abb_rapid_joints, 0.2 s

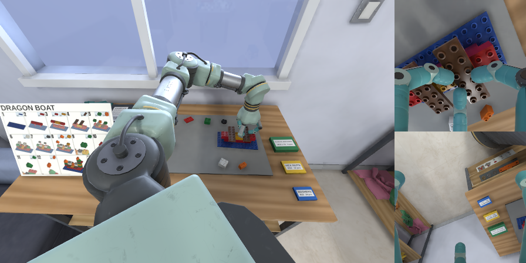R joints 113 35 -79 105 -116 136 115, 426 -153 382, 0 0 -100, 0 100 0, 142, tips 0 -82 147, 71 41 147, -71 41 147. L joints 89 57 -106 87 -114 84 -31, 517 398 68, 2 -2 -100, 80 -59 3, 22, tips 0 23 133, 15 -9 133, -15 -9 133. Torso joints 336. Base. Head 59 46. Camera 67 71 611, 35 60 -72, 86 -51 0
T_ROB_R: MoveAbsJ [112.8,35.0,-79.4,105.1,-116.1,136.1,114.5], vmax, fine, tool0;
T_ROB_R: g_MoveTo 142.1;
T_ROB_R: Set_thumb [0.0,-81.8,146.7];
T_ROB_R: Set_index [70.7,40.8,146.7];
T_ROB_R: Set_middle [-70.7,40.8,146.7];
T_ROB_L: MoveAbsJ [89.2,57.2,-106.5,87.0,-113.7,84.4,-31.2], vmax, fine, tool0;
T_ROB_L: g_MoveTo 22.3;
T_ROB_L: Set_thumb [0.0,23.2,132.9];
T_ROB_L: Set_index [14.8,-8.7,132.9];
T_ROB_L: Set_middle [-14.6,-8.8,132.6];
Set_torso [335.7];
Set_base [0.0,0.0,0.0];
Set_head [59.3,46.0];

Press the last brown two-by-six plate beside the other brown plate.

T_ROB_R: Set_index [70.7,40.8,146.8];
T_ROB_L: MoveAbsJ [89.2,56.8,-106.7,86.8,-114.0,84.8,-30.5], vmax, fine, tool0;
T_ROB_L: g_MoveTo 7.6;
T_ROB_L: Set_thumb [0.0,16.5,129.0];
T_ROB_L: Set_index [7.7,-4.5,128.7];
T_ROB_L: Set_middle [-8.2,-4.9,128.3];
